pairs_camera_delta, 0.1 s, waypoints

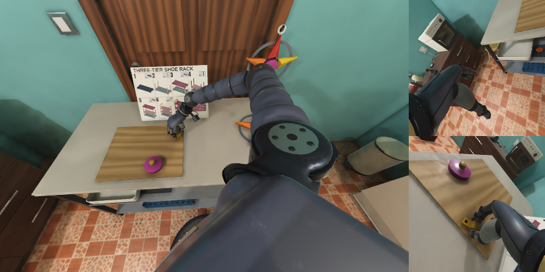R -149 -12 767, 0 61 79, -92 31 -23, 19, tips 15 29 124, 24 63 125, 6 63 125, -10 40 59, -21 40 54. L -464 409 235, 0 61 79, 76 52 -40, 96, tips 15 12 123, 21 -106 124, 4 -106 125, -13 -107 122, -28 -104 102. Base. Head -49 52. Camera 625, 0 -61 -79

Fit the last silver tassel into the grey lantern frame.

R: position x=+18 y=-26 z=-39 rotation rx=+0.0 ry=-3.2 rz=-4.1 grip=-14 thumb thumb_x=+1 thumb_y=+13 thumb_z=-3 index index_x=-1 index_y=-7 index_z=-2 middle middle_x=-1 middle_y=-6 middle_z=-3 ring ring_x=+0 ring_y=+1 ring_z=-2 little little_x=+0 little_y=+0 little_z=-1 | L: position x=-1 y=+0 z=+0 | base forward=+0 left=+0 turn_left=+0.0 | head pan=+0.2 tilt=+0.0
